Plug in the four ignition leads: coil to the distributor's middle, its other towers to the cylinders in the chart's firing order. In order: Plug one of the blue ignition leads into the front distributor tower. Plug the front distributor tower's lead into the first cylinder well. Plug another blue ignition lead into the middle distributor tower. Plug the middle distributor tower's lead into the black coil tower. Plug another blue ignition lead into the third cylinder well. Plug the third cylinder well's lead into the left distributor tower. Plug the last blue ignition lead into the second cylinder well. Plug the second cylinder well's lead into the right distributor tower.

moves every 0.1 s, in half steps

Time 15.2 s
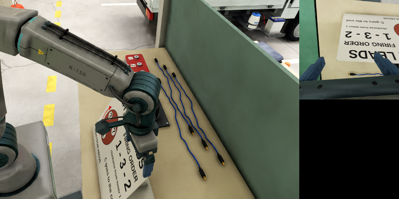C543 R498633333500600500458500591110e415549347

hold
R500494500
R500482500e500482500
R500464500e500464500
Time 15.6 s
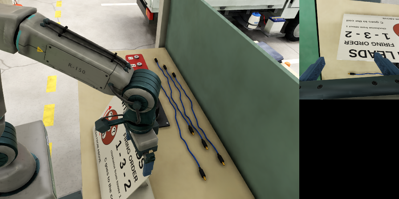C543 R498630333500600500458500591110e415548347

R500450500e500452500
R500444500e497454499
R500450500e499456498
R500456500e500458500
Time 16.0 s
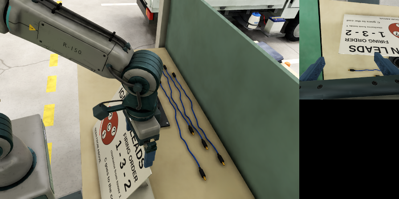C543 R498620333501600500458500591110e414538347

R500466500e503458501
R500478500e505464502
hold
hold
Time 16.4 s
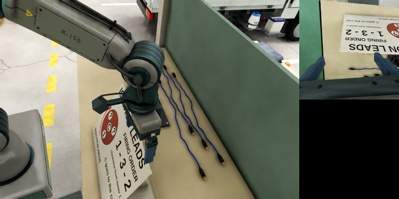C543 R498616333500600500458500591110e415531347

hold
hold
hold
hold
R497498495500502500500
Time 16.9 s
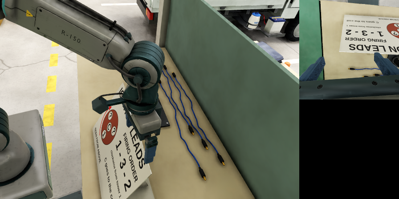C543 R498616333500600500458500591110e415532347

R491496487502508499500
R485494478504512498500
R479492470505516497500
R474488466505520497500e469494473
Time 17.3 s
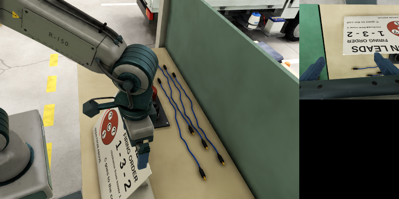C543 R495614328502600503467498594110e412531345

R467486460505524497500e461494470
R460484455505528496500
R456482455505530496500
R452480457504532494500
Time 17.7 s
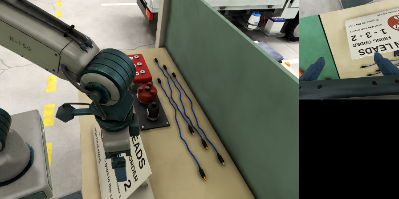C543 R488612320505600505484496599110e403530340

R448478457502532495500e439496494
R444478458500534496500e439498503
R441476457499536494500e437500513
R440478465497536495500e436502520
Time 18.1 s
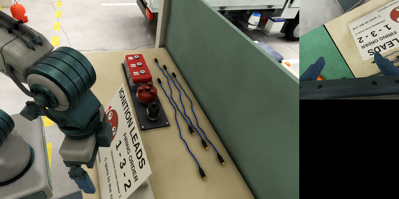C543 R477607312511599504507495600110e390529340

R446482471497532495500e446502526
R450484475496530495500e452504530
R454486478494528496500e459506534
R458490483495526498500e467506532
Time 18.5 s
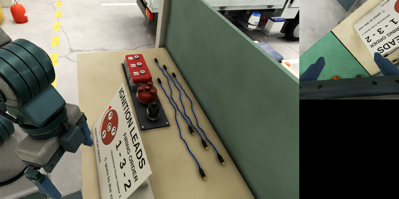C543 R465603306515599497531498595110e380530346

R467492487495522498500e475506530
R473494491495516498500e482504527
R479496493497512499500e486504520
R487498495498508501500e493502512
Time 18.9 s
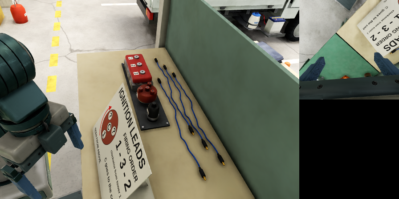C543 R459602304516598493542500591110e375531351

hold
R499498498
hold
hold
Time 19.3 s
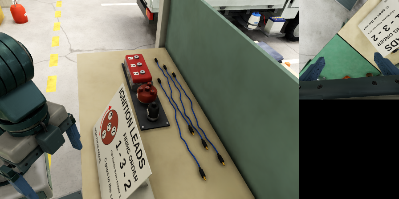C543 R459602304515599493542500591110e375531352

hold
B500500503
B500500509
B499500519
B499500529
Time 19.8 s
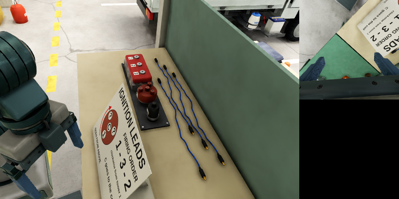C543 R460602306515599493540500591110e375531352

R501500502 B498500539
B498500546
B498500554
B498500560
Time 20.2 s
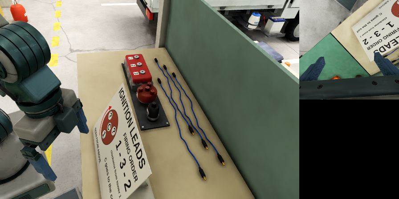C543 R462602314516599495531500595110e372531351

B498500567
B497500572
B497500578
B497500582
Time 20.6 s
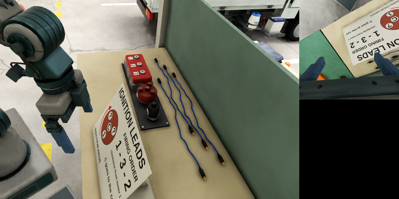C543 R464602332517599498509500600110e368531348

B497500585
R501500502 B496500587
B496500588
B497500589
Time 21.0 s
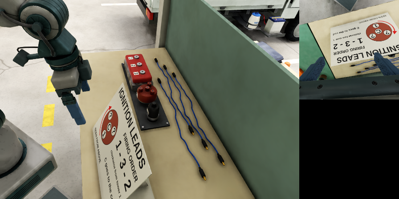C543 R461602352517599502485500599110e364531344

R500500500 B497500587
B497500585
B496500582
B497500579
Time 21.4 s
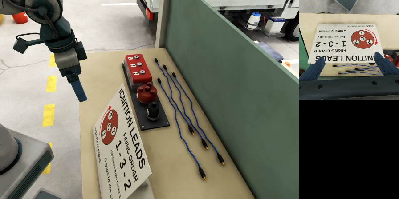C543 R453602370516599506461500592110e362531340

B497500574
B497500567
B497500560
B498500553
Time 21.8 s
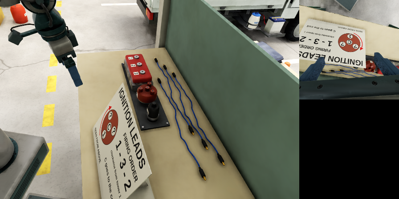C543 R444602383514599509444500583110e360531336

B499500546
B499500537
R502500499 B499500528
B499500519
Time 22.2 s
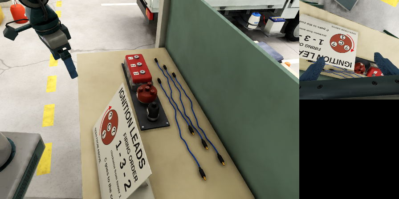C543 R438602390513599511435500576110e360531334

B499500510
R500500500 B502500501
B509500494
B519500488
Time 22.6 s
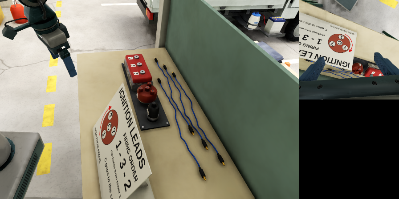C543 R437602392513599511434500575110e360531334

B528499481
B537499475
R503500501 B546499471
B554498469
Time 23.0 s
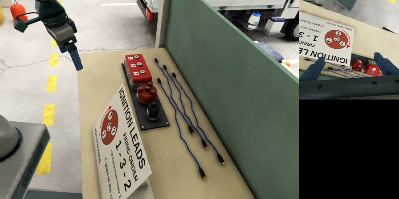C543 R441602402514599510439500579110e360531350

B560498464
B565497461
R500500500 B569497460
B571497458
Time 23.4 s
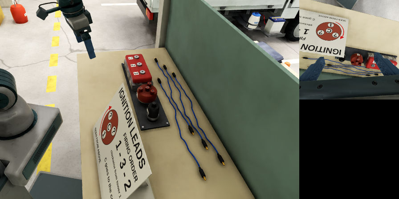C543 R448602418515599509446500584110e363531378

B573497458
B574497458
B573497457
B570497459
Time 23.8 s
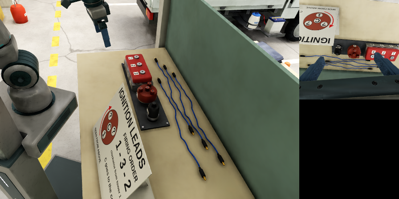C543 R461602442516599507459500591110e370531409

B566497461
B561498465
B555498469
B548498473
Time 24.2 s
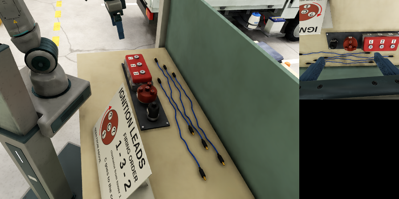C543 R473602458516599505468500595110e379531435

B540499476
B531499483
R499500498502500499500 B522499488
B513499493
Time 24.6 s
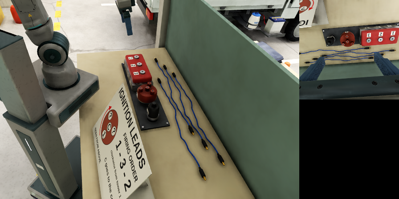C543 R481602466517599504474500597110e385531448

hold
hold
hold
hold
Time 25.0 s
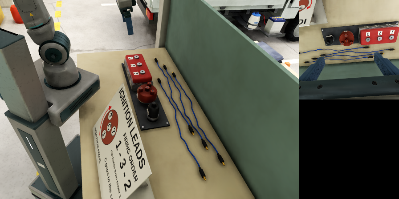C543 R481602466517598505474500597110e386531449

hold
R522512489498492505500 B500500500
R544528476497484512500
R566558467494480516500
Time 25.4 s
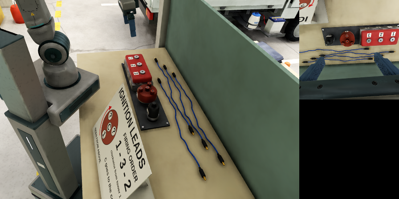C543 R485605464513599505469500595110e392530450

R574582464493478517460
R571596463491476518460
R570598461490474520460
R572600460488470521482
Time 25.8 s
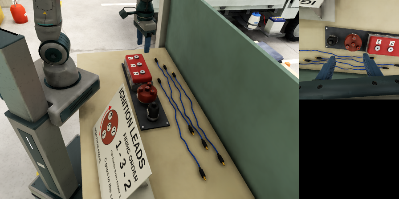C543 R500623457499600500453500589060e420530454

R571598459485464523500
R570598457479458526500
R573596453475450526500
R576594450468442527500
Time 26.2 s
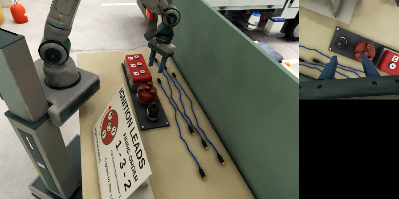C543 R512640449484598487433499575052e450540459

R577590449464438527500
R582588449461434521500e605584533
R589586450461432515500
R595582449464434509500
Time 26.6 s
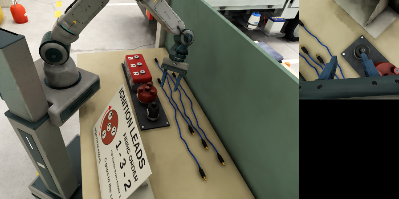C543 R531661437482585451406499533052e472557465

R599580452469438504500
R601580455474442502500
R599582461479446499500
R591584467485454496500
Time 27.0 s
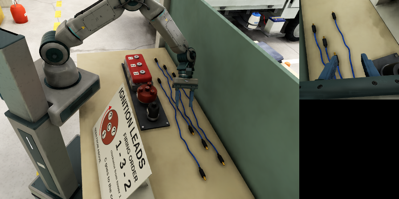C543 R551678428504574433400499493052e485574471

R576586474489460496500
R554580483494470496500
R533568490496480495500
R515542499498490496500
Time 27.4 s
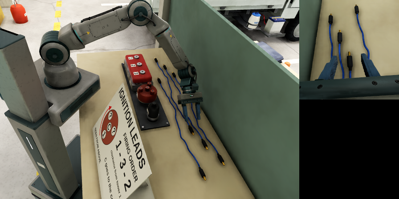C543 R562693423518570431404499474052e492589473

R505516502499496498500
hold
hold
hold
